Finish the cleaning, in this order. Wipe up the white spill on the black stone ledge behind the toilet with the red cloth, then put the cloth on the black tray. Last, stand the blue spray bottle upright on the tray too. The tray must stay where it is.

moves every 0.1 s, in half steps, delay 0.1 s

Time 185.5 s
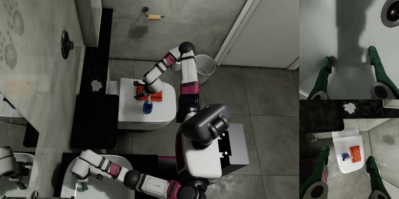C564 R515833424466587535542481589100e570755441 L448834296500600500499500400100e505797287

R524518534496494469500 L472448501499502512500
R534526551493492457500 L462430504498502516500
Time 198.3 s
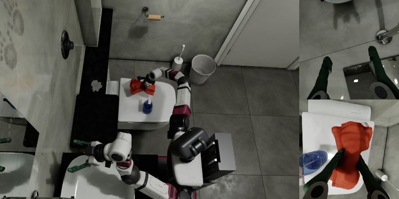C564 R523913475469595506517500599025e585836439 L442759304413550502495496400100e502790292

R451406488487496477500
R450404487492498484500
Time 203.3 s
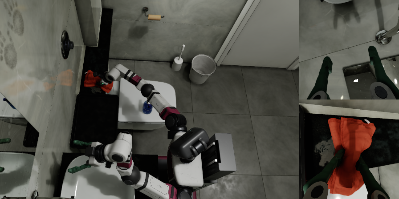C564 R446885465450583524533492594025e528844428 L443759304413550503495496400100e502790292

R448512508507502510500
R451512488505502506500 L495502504
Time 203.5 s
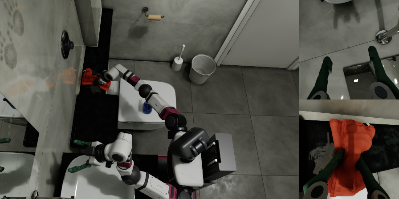C564 R441885468447580527534491594025e524842426 L443759304413550503495496400100e502790292

R456512469502502504500 L493502502
R468514456500502500500 L494502501
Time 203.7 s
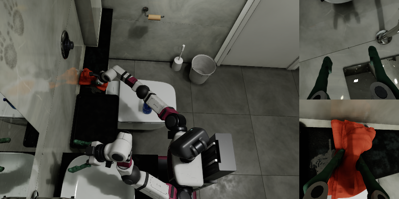C564 R436885466445579528534490594025e520841424 L443759304413550502495496400100e502790292

R482514448498502496500
R498514446494500491500 L497502500
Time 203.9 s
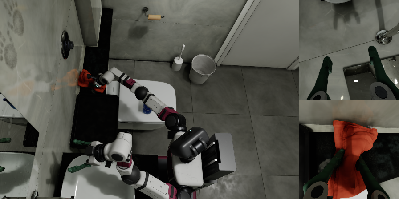C564 R433885461445578529534490593025e519842422 L442759304413550502495496400100e502790292

R513514450493500487500
R532516461492502484500
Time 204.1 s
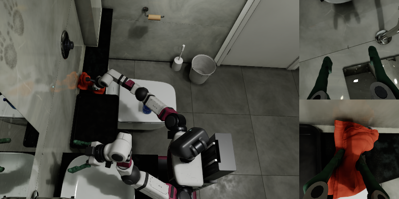C564 R433885455447581527534491594025e519845422 L442759304413550502495496400100e502790292

R548516474491502483500
R556514493492502484500
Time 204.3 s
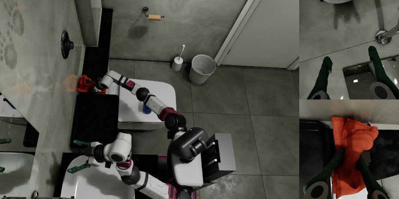C564 R437885451451584525533491594025e521846422 L442759304413550502495496400100e502790292

R554514511493502487500
R548514532
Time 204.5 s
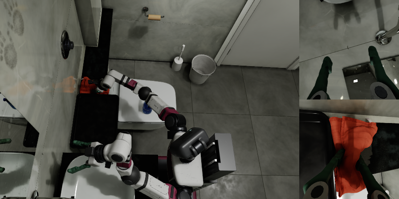C564 R442885450455586523533492594025e524847425 L442759304413550502495496400100e502790292

R537514546
R522512557503502500500
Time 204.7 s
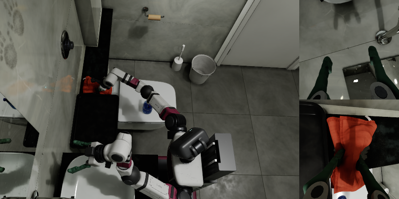C564 R447885453456587522533493594025e527847427 L442759304413550502495496400100e502790292

R505512559506502505500
R487512556505502509500
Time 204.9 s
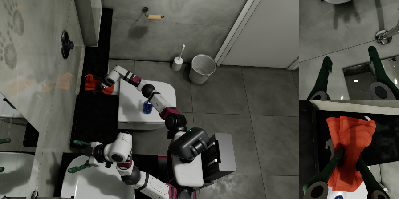C564 R448885459455586522533493594025e529846429 L442759304413550503495496400100e502790292

R472512549507502510500
R458512531509502512500
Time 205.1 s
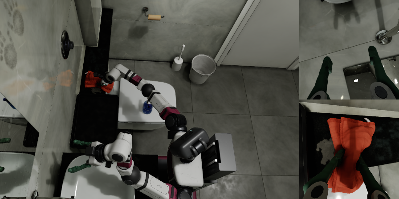C564 R447885464451584524533493594025e528844429 L443759304413550503495496400100e502790292

R450512510509502512500
R450512487
